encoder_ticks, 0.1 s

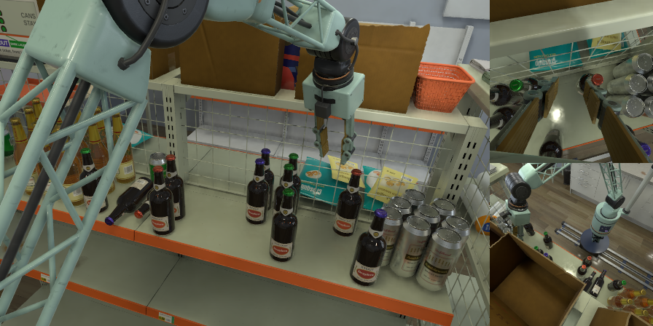R joints 52 30 78 1 50 -1, 618 -752 1245, 24 -30 -92, -78 -63 0, 52. Torso joints 91. Base. Camera -146 -315 1668, 85 -20 -49, -21 -98 4
2641,2389,2934,2056,2614,2033,52,91,0,0,2048

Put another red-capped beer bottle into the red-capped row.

2677,2410,2903,2101,2606,1928,52,91,0,0,2048
